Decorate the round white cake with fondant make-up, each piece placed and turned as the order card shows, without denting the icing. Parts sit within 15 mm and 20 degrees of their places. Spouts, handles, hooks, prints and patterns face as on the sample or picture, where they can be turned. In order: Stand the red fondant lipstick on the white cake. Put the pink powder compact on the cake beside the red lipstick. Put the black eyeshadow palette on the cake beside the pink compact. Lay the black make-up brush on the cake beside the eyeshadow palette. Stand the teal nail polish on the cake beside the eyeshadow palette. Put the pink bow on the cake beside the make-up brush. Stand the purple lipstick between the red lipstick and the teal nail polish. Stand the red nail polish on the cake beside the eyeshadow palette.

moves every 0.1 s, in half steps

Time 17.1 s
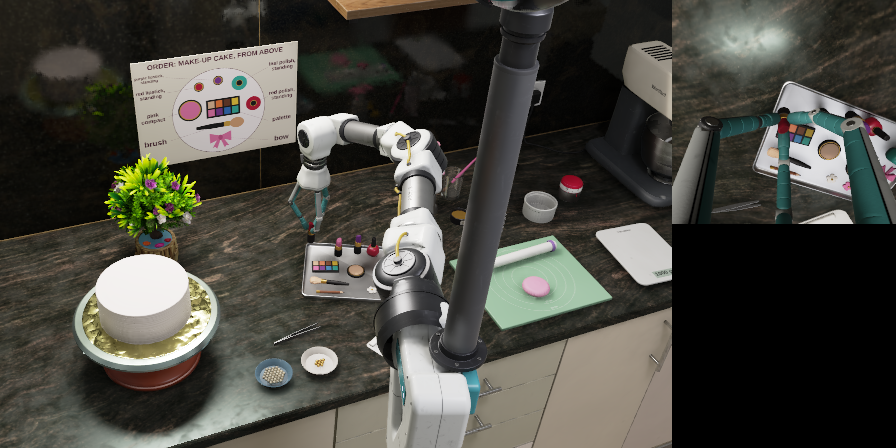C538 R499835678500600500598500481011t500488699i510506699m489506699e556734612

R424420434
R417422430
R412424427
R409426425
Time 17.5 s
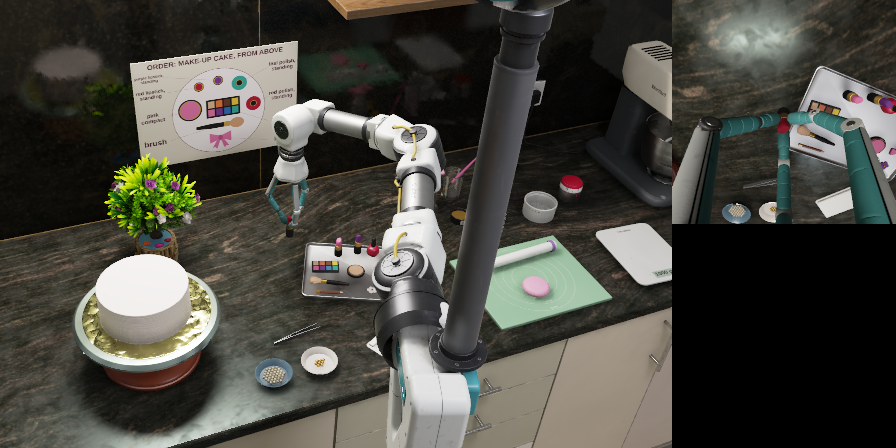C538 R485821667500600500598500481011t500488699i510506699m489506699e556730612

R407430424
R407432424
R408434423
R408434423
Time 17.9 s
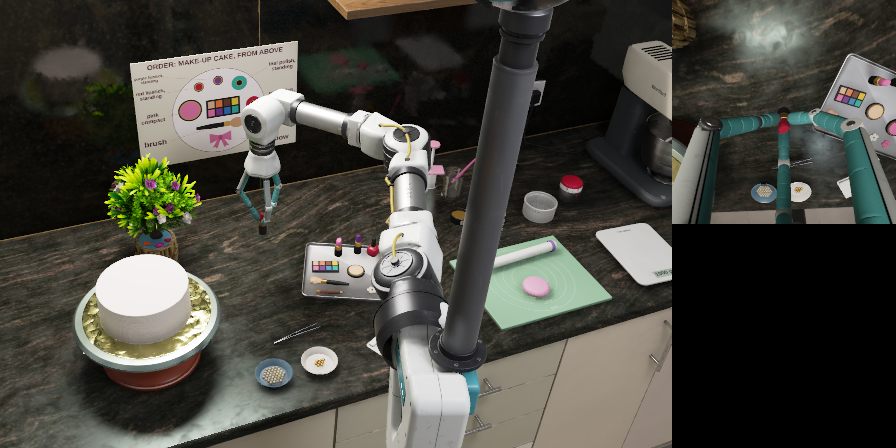C538 R468810654500600500598500481011t500488699i510506699m489506699e550731613

R406436422
R406438422
R404442421
R404444421
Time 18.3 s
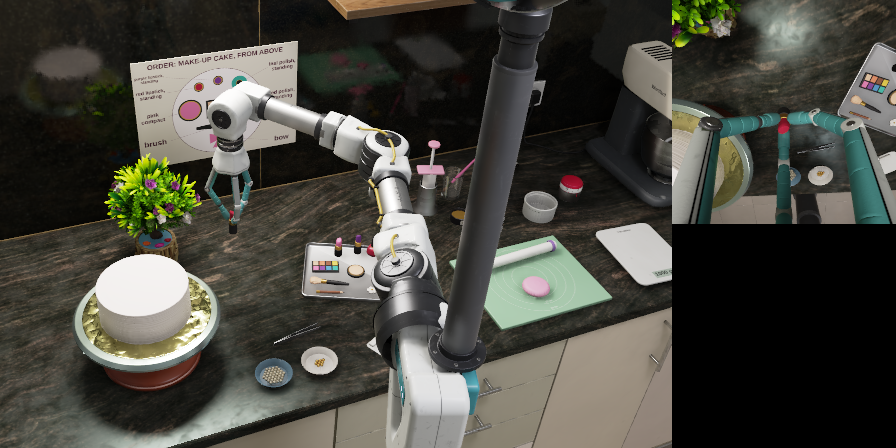C538 R451799640500600500598500481011t500488699i510506699m489506699e538735613

R404446421
R404448421e398522483
R403450418
R402452417
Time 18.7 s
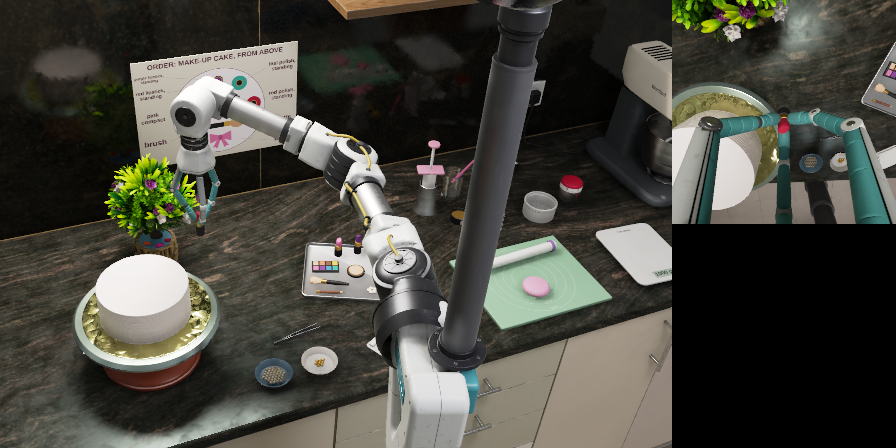C538 R433791627500600499598500481011t500488699i510506699m489506699e521740610

R402456417e391504466
R402460417
R402464417
R400472416
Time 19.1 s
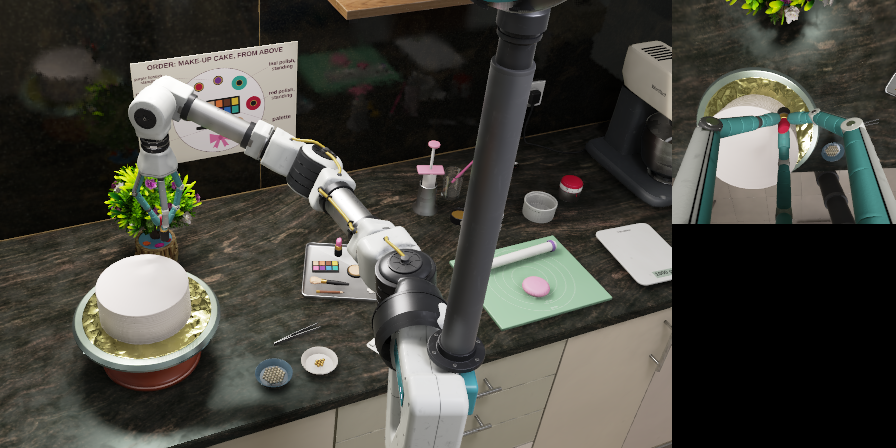C538 R415784613500600499598500481011t500488699i510506699m489506699e502740604

R402484417
R407494420
R421506432502502501500
R437516445
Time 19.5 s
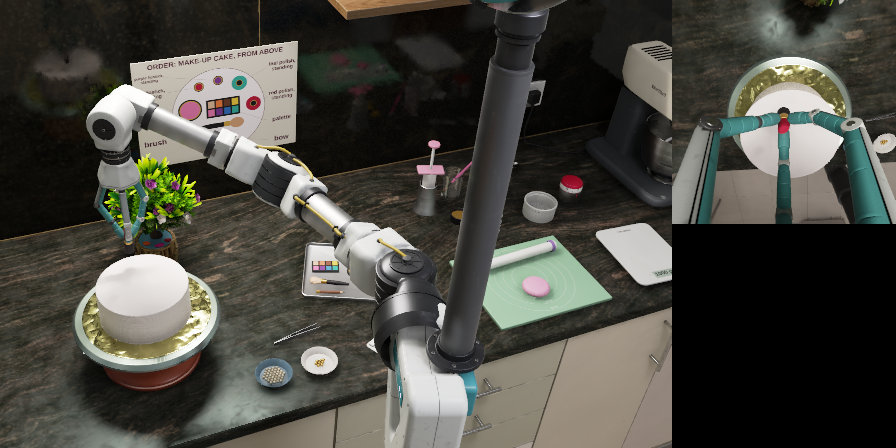C538 R398784600501600500598499481011t500488699i510506699m489506699e485738593

R456524460
R473524474m503497499
R488516484
R498508492m503498499
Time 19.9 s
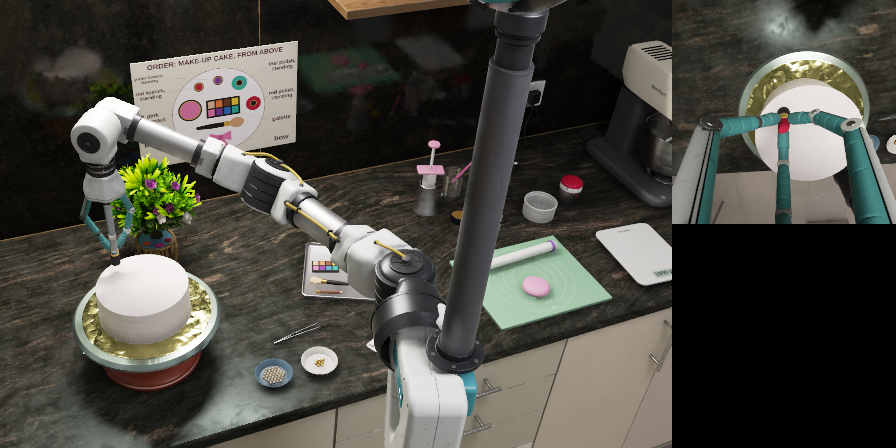C538 R392788596500600500598500480011t500488699i510506699m489505699e479739589

hold
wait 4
R504496497
R504496500
hold
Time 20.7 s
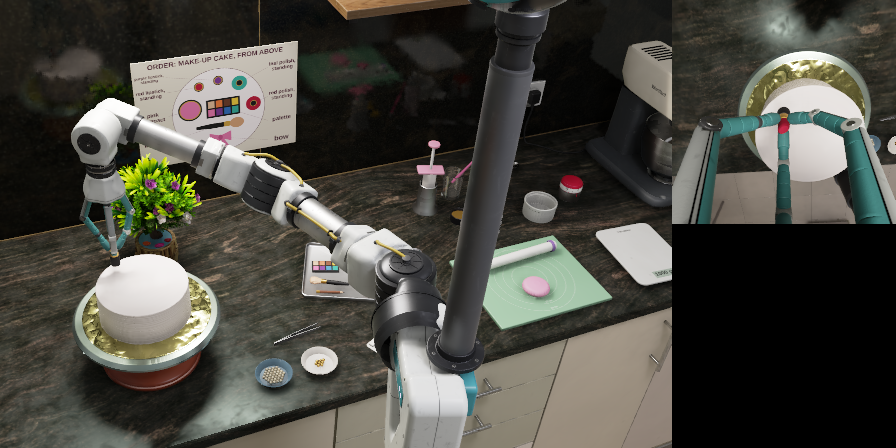C538 R392789596500600500598500480011t500488699i510506699m489506699e479739589

hold
hold
R505502496500498500500
R505512498
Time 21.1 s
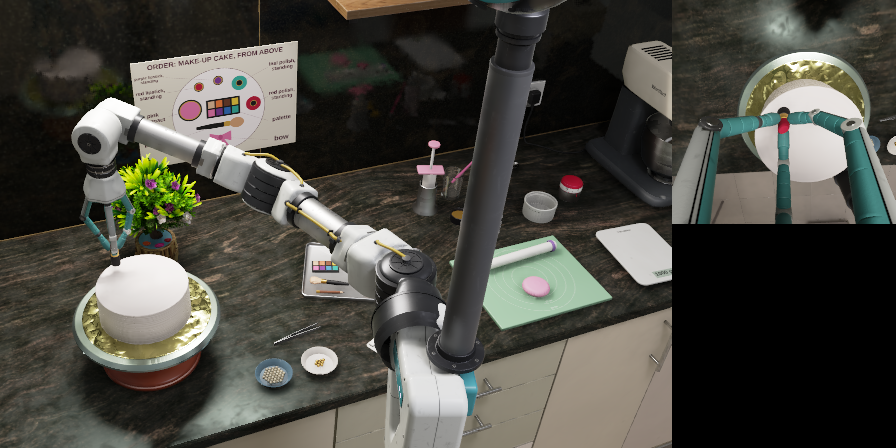C538 R393789596500600500598500481011t500488699i510506699m489506699e480739589

R505520498
R505524498
R504520497
R504516497
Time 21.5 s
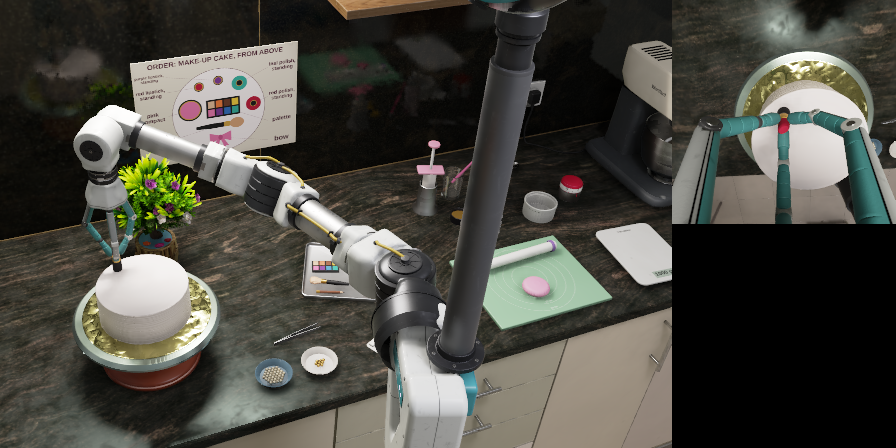C538 R393793596500600500598500481011t500488699i510506698m489506699e480741589

hold
hold
hold
Ri498499500m503499500
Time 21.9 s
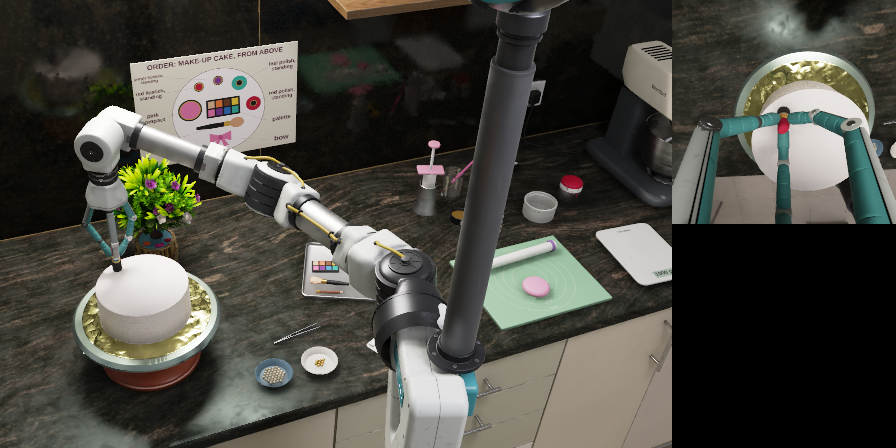C538 R393794596500600500598500481011t500488699i510505698m489505698e480742589

Rt500501500i499500500m501500500
Rt500499500i501500500m499500500
Rt500498500i501501500m499500500
Rt500497500i502501500m498501500
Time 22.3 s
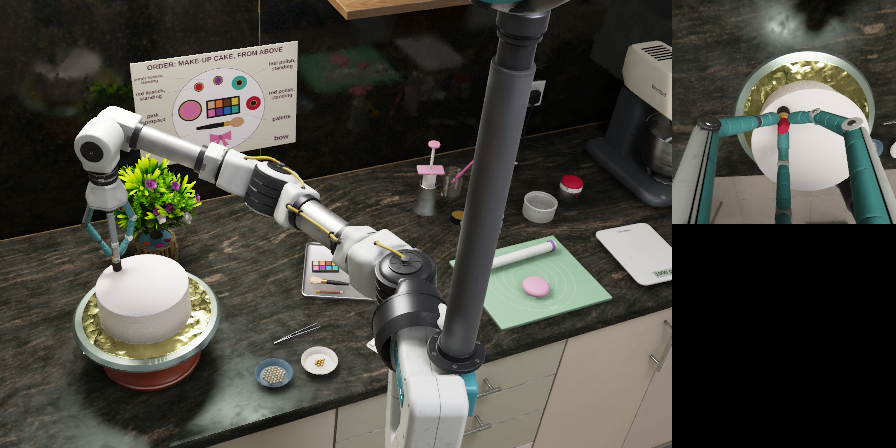C538 R393794596500600500598500481013t500487698i511506698m488506698e480742589

Rt500497500i503502500m497502500
Rt500496500i504503500m496503500
Ri503502500m496503500
Rm498501500
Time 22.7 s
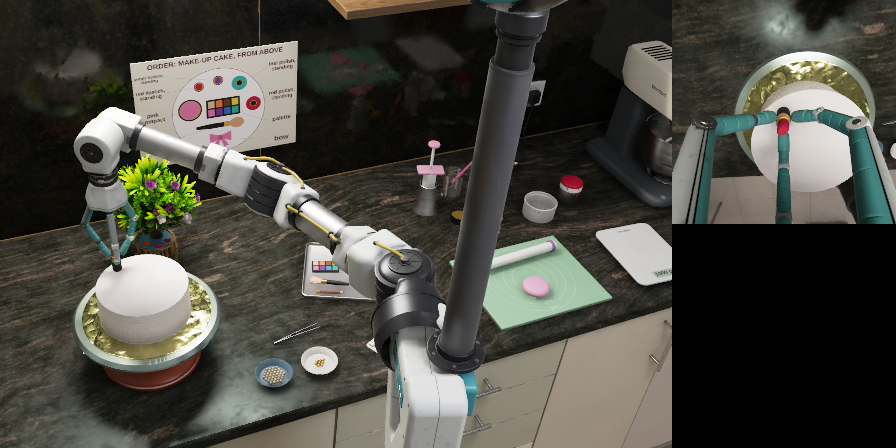C538 R393794596500600500598500481022t500483699i515508698m484509698e481742589

R505484496t500499501i501501501m499501501
R505468496t500498501i502501501
R503444495
R506426497
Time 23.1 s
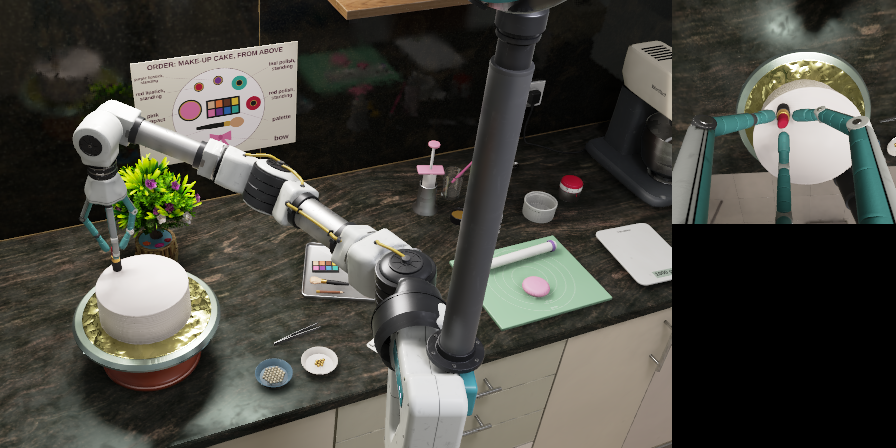C538 R393789596500600500598500481025t500481699i516509699m484509699e480740589

R525414504500498500500m499500500
R552414517
R586440531500496500500
R609472539500496500500
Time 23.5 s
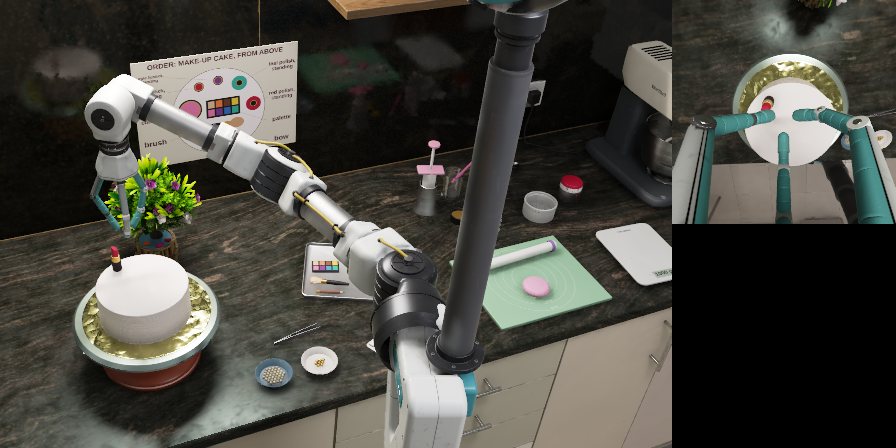C538 R402776600500600500599500483026t500481699i517509699m483509699e484735593

R621504545500496500500
R623518546500494500500
R622528544498492499500
R620534543499492497500
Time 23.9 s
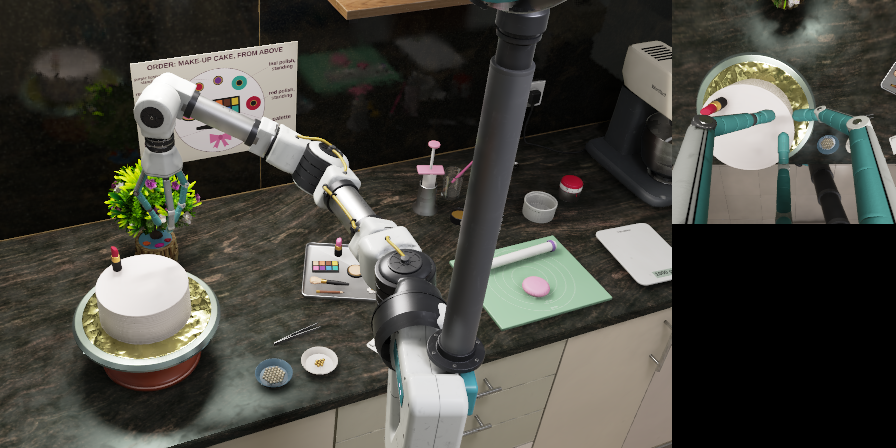C538 R423780608499600500599501487026t500481699i517509699m483509699e505739605

R619538542499492497500
R617542541498490499500
R617544541498490499500
R617546541500490500500
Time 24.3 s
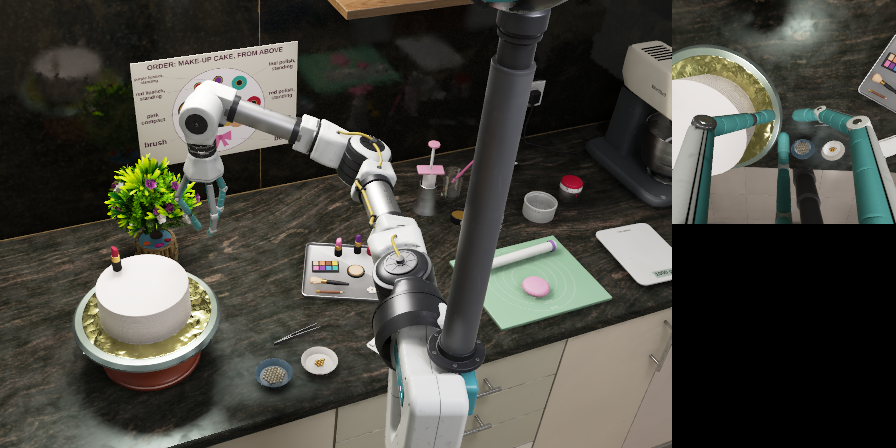C538 R444788616500600500600500492026t500481699i517509699m483509699e528738612

R617548541500492500500
R615550540500492500500
R614550541498492499500e617468495
R612552540498492499500e603474490
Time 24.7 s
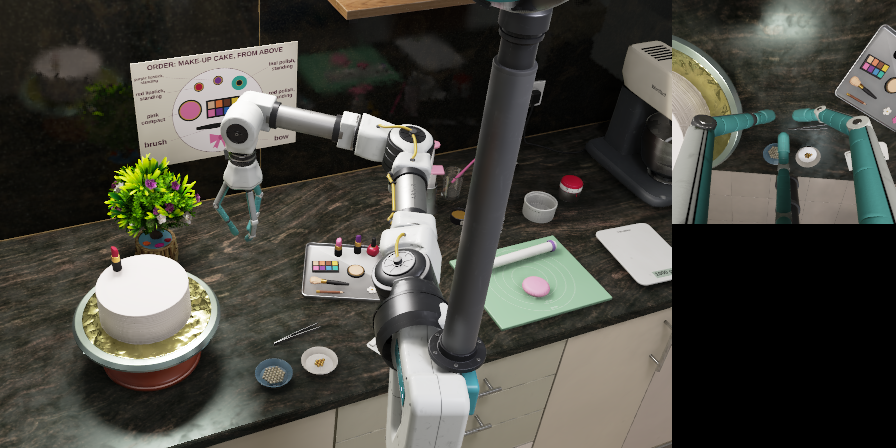C538 R462796623500600501600500497026t500481699i517509699m483509699e551731613

R612554540498492499500e602478485
R612556540500490500500
R612556540500490500500
R612556540500490500500
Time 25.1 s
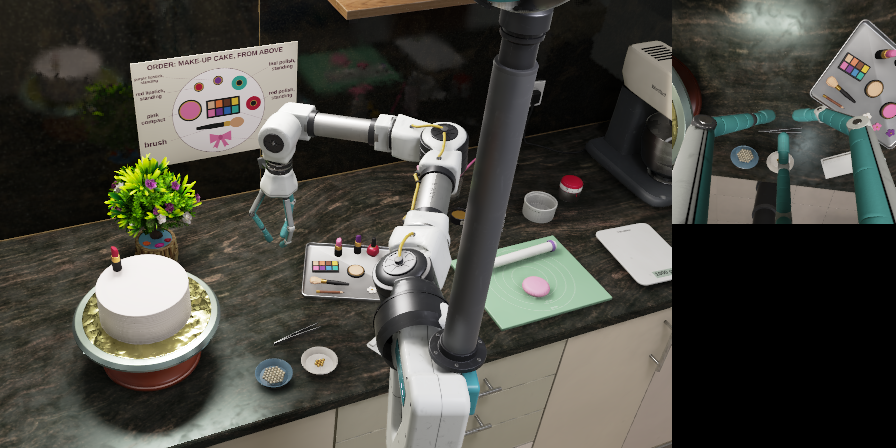C538 R484808631500600500600500503026t500481699i517509699m483509699e568727609

R612556540500492500500e575490475
R610558541500492500500e571500475
R610558541500492500500e563506475
R608558540500490500500e559506475
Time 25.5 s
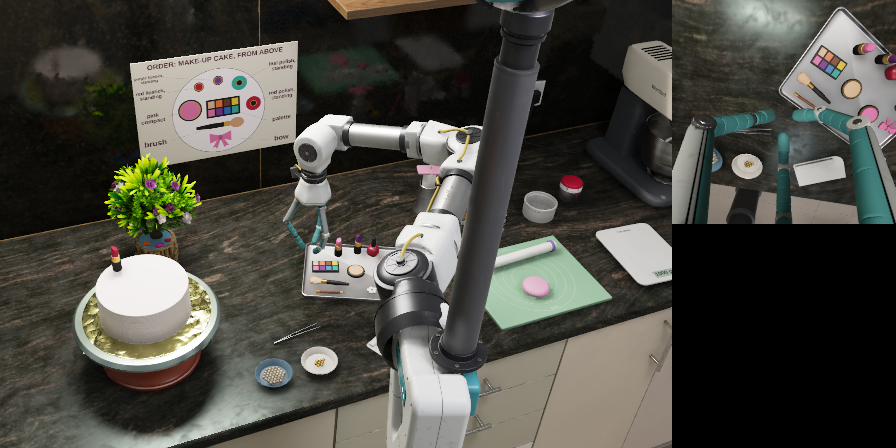C538 R501817638500600500600500508026t500481699i517509699m483509699e582725604

R609560539500490500500e551512478
R609560539500490500500
R608562540500492500500
R606562539500492500500
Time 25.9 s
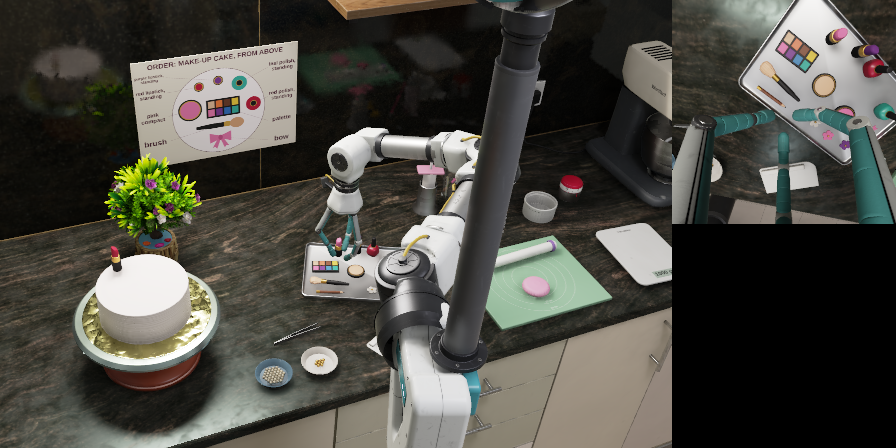C538 R520828645500600499599500514026t500481699i517509699m483509699e592726599

R604562538500492500500e535528482
R604562538503490499500e531538485
R597560535503492499500
R589556533501492498500
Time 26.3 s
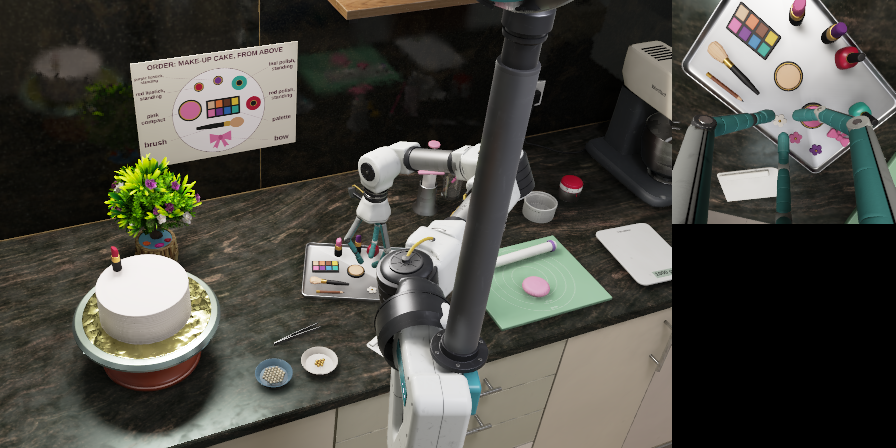C538 R541841653500600500598500520026t500481699i517509699m483509699e599731595

R574548527500494500500
R558538523500494500500
R540528515
R527518508
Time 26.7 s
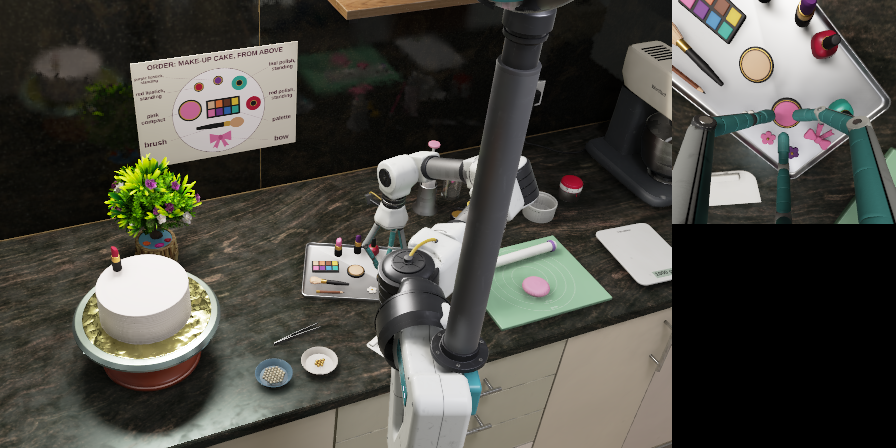C538 R551848657500600499597500523026t500481699i517509699m483509699e602735594

hold
hold
R499498497
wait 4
R493496496
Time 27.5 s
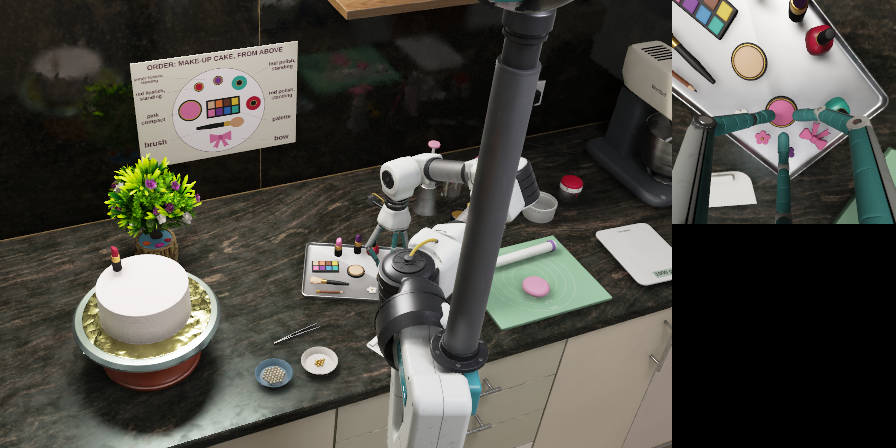C538 R553849658500600500597500523026t500481699i517509699m483509699e602736593

R490496497
hold
hold
hold
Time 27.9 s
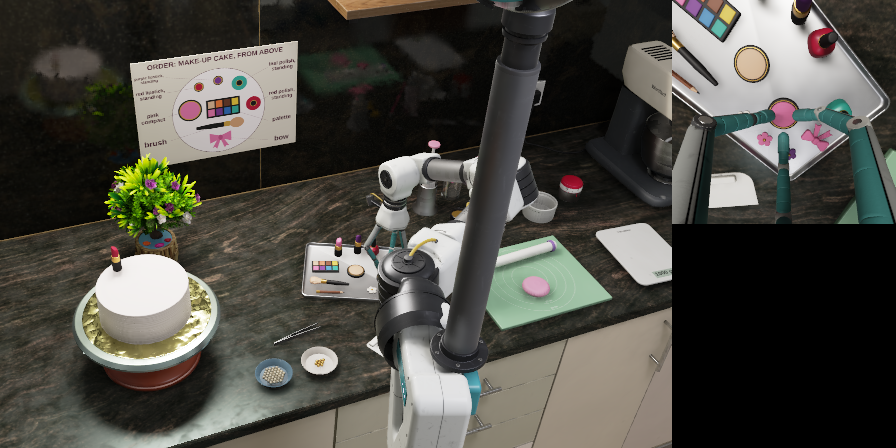C538 R552849658500600500597500523026t500481699i517509699m483509699e602736594

R499500497t500498500i502501500m499501500
Rt500492500i507504500m494504500
R497504496t500487500i511507500m489507500
R497506496t500487500i511507500m489507500
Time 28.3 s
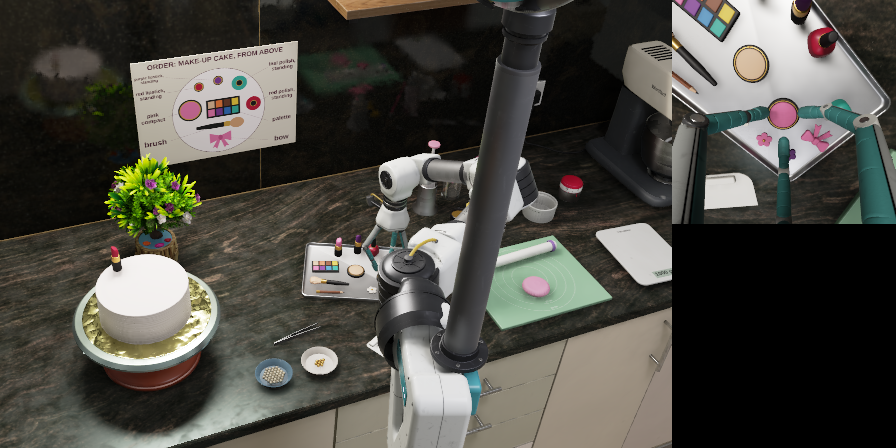C538 R552850658500600500597500523046t500470700i525515700m475515700e602736594

R499512497e492524507
R499518497m497502500
R500524496
R497524496
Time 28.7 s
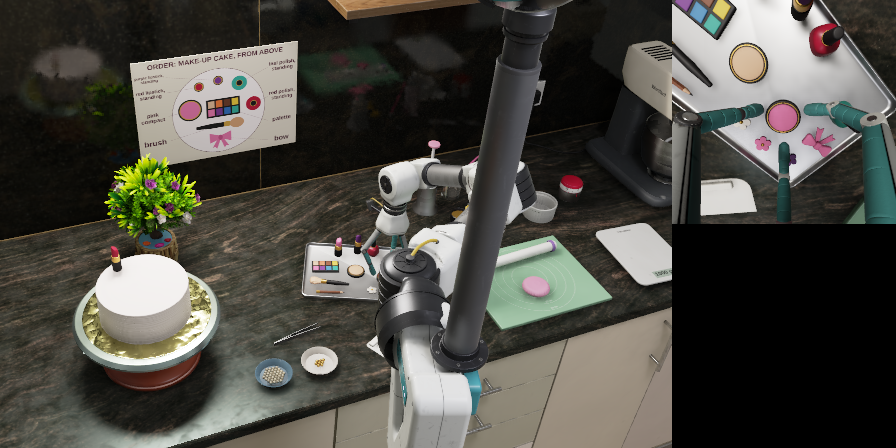C538 R552854658500600499597500523057t500465700i530518700m470517700e602738594

R497524496501498498500
R499520497
R499516497
R499512497
